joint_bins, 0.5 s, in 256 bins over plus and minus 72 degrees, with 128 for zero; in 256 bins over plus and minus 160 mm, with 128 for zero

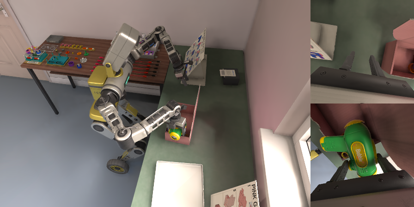R joints 105 53 -95 102 95 -91 -23, 463 -243 905, 10 -1 -99, 95 -30 10, 82. L joints 116 46 -107 114 85 -74 65, 476 167 921, 42 -3 -91, -7 -100 -1, 44. Torso joints 284. Base. Camera 529 -945 1942, -17 64 -75, 98 20 -5

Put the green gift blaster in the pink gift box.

125 93 128 115 126 133 153 167 128 128 128 128 128 128 128 102 127 128 128 128
